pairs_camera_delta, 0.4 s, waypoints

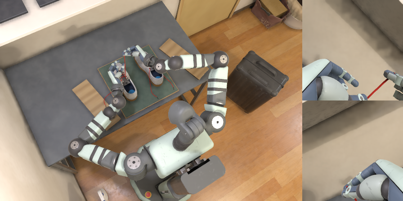R -133 -232 1280, -98 15 16, -9 -94 34, 0, tips 12 37 105, 14 43 106, 5 37 54, -8 36 48. L -157 -190 1324, 50 -84 22, 87 48 -13, 8, tips 12 -24 105, 13 -54 105, 6 -36 62, -8 -34 56. Base. Camera 2260, 6 -35 -94

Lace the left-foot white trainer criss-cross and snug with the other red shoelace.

R: position x=+0 y=+0 z=+0 thumb thumb_x=+2 thumb_y=+10 thumb_z=-4 index index_x=+1 index_y=-10 index_z=-3 middle middle_x=+0 middle_y=+0 middle_z=+0 ring ring_x=+0 ring_y=+0 ring_z=+0 | L: position x=+15 y=-17 z=-1 grip=-1 thumb thumb_x=+0 thumb_y=+0 thumb_z=+0 index index_x=+0 index_y=+0 index_z=+0 middle middle_x=-1 middle_y=+0 middle_z=+0 ring ring_x=+0 ring_y=+0 ring_z=-1
